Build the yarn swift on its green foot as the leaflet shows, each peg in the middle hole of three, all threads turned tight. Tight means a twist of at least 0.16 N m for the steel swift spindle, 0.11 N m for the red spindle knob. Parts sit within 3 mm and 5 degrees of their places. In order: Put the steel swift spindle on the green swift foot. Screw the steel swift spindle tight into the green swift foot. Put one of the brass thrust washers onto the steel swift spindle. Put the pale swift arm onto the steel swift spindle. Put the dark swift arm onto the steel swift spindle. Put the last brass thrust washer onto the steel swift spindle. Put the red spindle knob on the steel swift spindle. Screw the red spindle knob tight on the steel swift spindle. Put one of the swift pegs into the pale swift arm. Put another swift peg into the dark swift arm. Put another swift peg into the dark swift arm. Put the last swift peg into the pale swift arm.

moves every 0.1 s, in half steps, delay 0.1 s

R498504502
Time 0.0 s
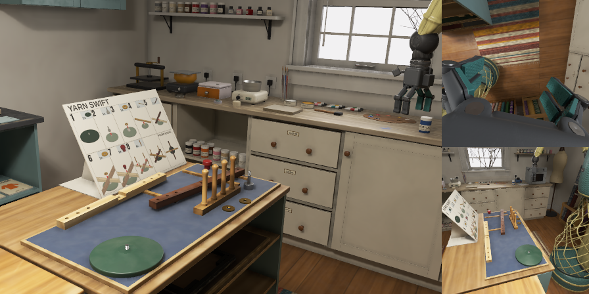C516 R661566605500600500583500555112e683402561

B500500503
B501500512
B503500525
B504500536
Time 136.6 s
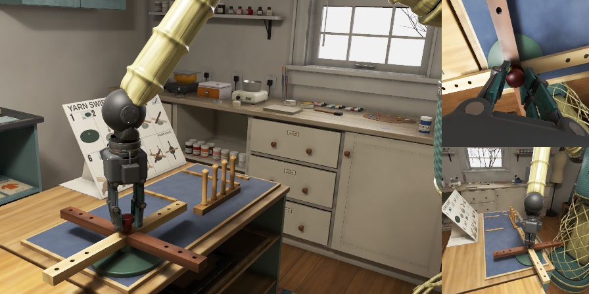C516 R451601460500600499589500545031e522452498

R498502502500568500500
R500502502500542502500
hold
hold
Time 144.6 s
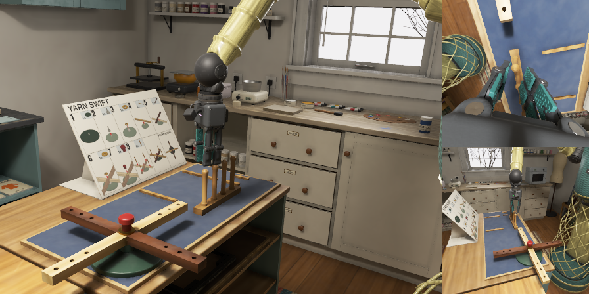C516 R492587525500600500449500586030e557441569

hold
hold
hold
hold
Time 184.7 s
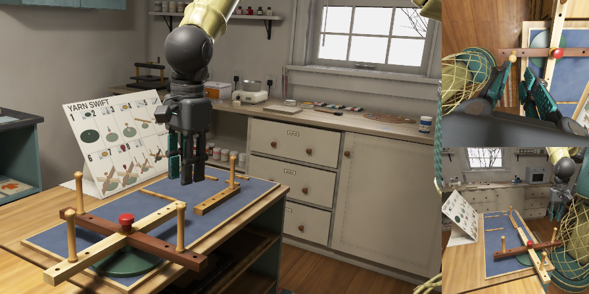C516 R484569450500600500434500575029e537436531

R529500626e533490558
R529504622e535492556
R527510622e535496554
R527514624e537498554
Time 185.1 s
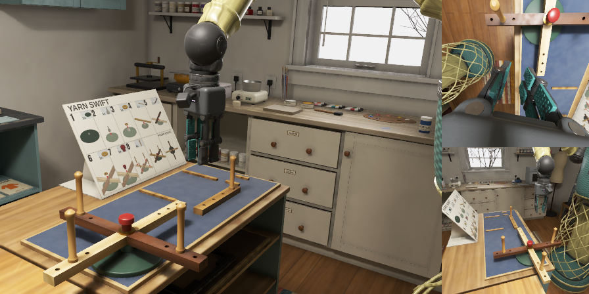C516 R491568476500600499434501575029e548433551

R527514626e539500552
R529516626e541502550
R529518624e539504546
R529520622e542506544
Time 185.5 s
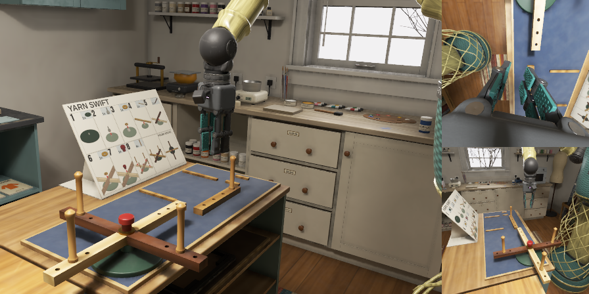C516 R498571504500600499434501575029e562435570

R525522620e542506542
R523526619e542510542
R521530617e544512541
R520534613e546514539
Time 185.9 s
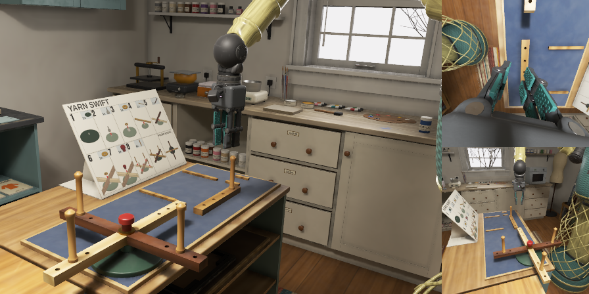C516 R505575531500600499434501576029e576439585

R516538603e546516537
R509542587e544516535
R501542556e535512526
R498536532e525508517
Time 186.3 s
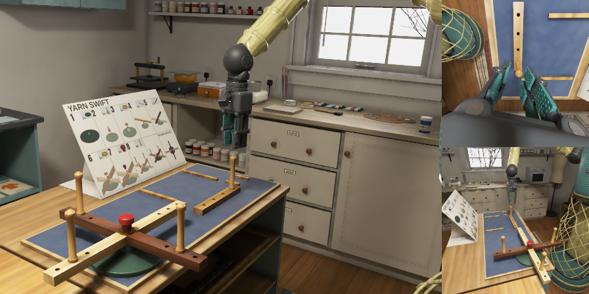C516 R511582552500600499434501576029e586446594

R501520512e518498509
R502508506e518490505
hold
hold
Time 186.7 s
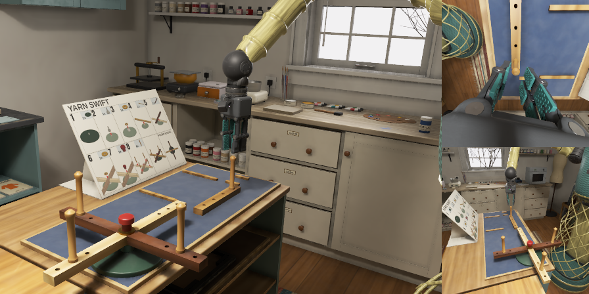C516 R511586556501600500434500575029e586449596

R496504502
hold
hold
hold
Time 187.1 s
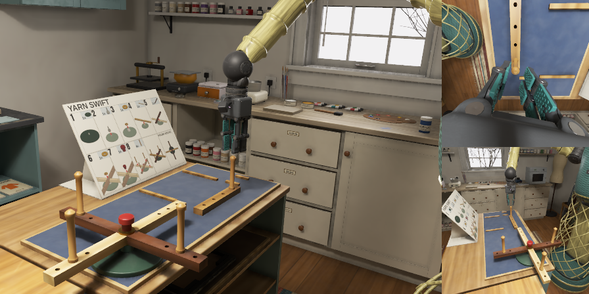C516 R511587556500600500434500576029e586449596

hold
hold
hold
hold
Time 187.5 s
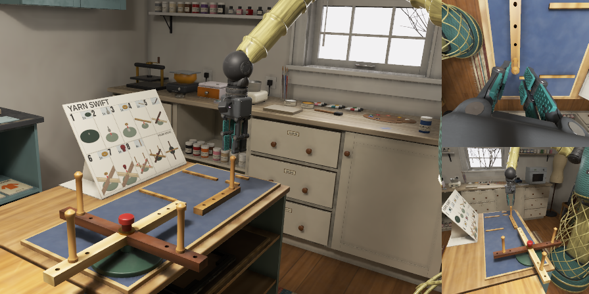C516 R511587556500600500434500576029e586449596

R496504500
R496504500
R496504500
hold
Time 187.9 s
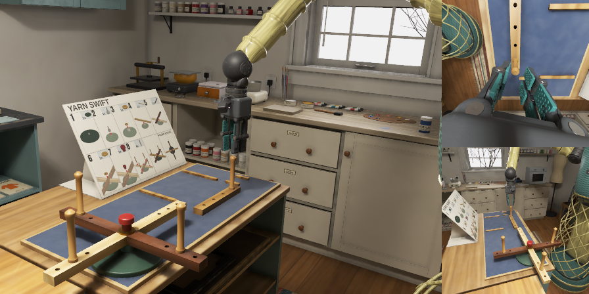C516 R511587556500600500434500576029e586449596

hold
hold
R498516502
R496530502
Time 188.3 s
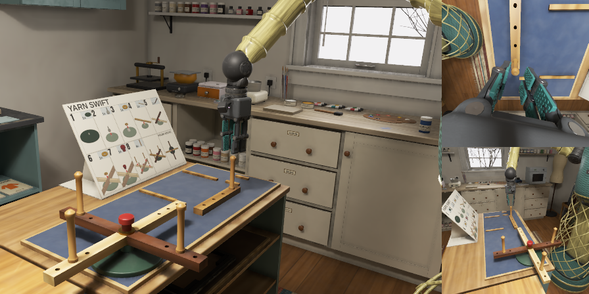C516 R511587556500600500434500576029e586449596

R496542500
R496550500e494510502
R498552502e494514504
R498552502e494512502
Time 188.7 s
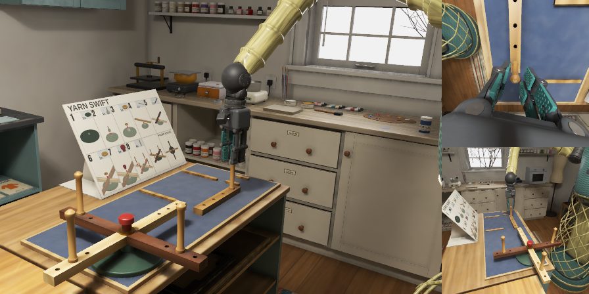C516 R510596556501600500434501576029e581453595

R498552502e492512500
R498550502e492514500
R498538500e496508500
R498528500e504498502
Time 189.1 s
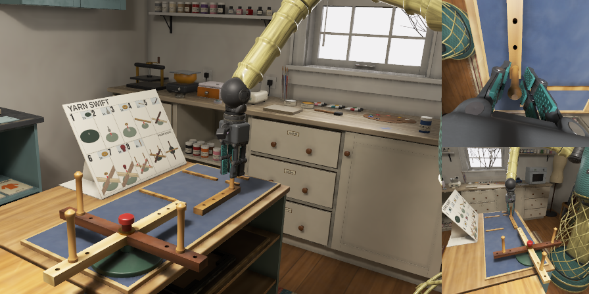C516 R510606556501600500435501576029e576459595

R498514502
hold
hold
R496504502500500500471
hold
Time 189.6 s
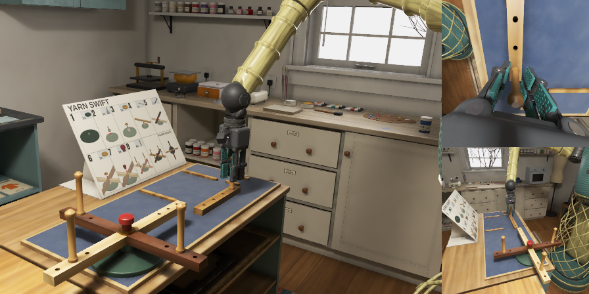C516 R511609556500600500434500576029e575461594

hold
hold
hold
hold
